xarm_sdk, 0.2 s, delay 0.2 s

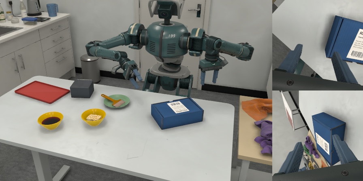R 524 -8 167, 51 73 -47, -27 -38 -88, 60. L 434 353 194, 1 -2 -100, 65 -76 2, 60. Base. Camera 1757 496 811, -82 -34 -46, -38 93 -2
right.set_servo_cartesian([524.3, -7.5, 167.2, -117.8, 0.0, -34.9])
right.set_gripper_position(460)
left.set_servo_cartesian([434.1, 352.8, 194.4, 179.1, 0.3, 40.3])
left.set_gripper_position(463)
base.move(0.0, 0.0, 0.0)

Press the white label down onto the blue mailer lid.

right.set_servo_cartesian([524.6, -7.8, 167.2, -117.8, 0.0, -35.0])
left.set_servo_cartesian([434.1, 353.8, 194.9, 179.7, 0.0, 40.2])
base.move(0.1, -0.2, 0.0)
